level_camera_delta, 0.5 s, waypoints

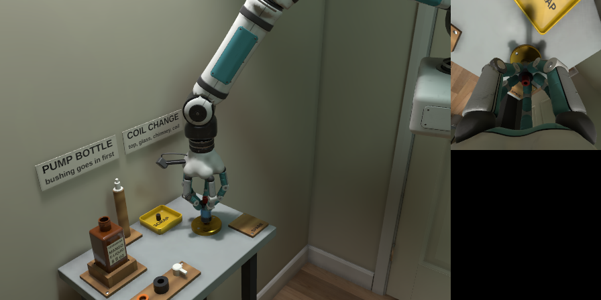R -66 564 892, 0 100 0, 74 0 67, 26, tips 0 -21 146, 19 -9 145, 16 15 146, -9 19 146, -20 -7 146. Camera 641, -1 43 90, 100 3 0

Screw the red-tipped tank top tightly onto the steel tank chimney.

R500483500500500500518t500490500i512498501m503511500r491507500l490497500
